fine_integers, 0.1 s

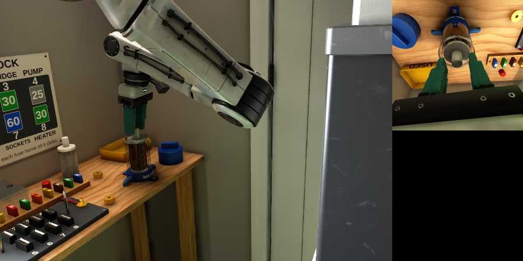R 526 -334 150, 17 1 -98, -9 100 0, 39. Base. Camera -60 367 405, 47 -83 -29, -88 -48 -5
52625,-33427,14963,-1328,29645,100,3858,0,0,0

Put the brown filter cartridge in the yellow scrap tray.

52514,-33515,13934,-1326,29647,183,3558,5,5,2
